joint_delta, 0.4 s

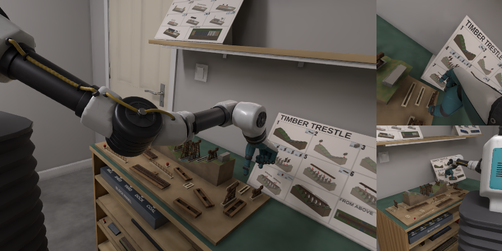R joints 23 57 59 48 -57 5, 445 -708 113, 0 0 -100, 87 -50 0, 45, tips 15 6 124, 14 88 125, 6 44 74, -10 40 66, -21 39 60. Torso joints 410. Base. Camera -255 -702 462, 90 30 -32, 35 -93 9

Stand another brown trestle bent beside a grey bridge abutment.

R585466342493551383501t500500500i500500500m500500500r500500500l500500499 B500500500
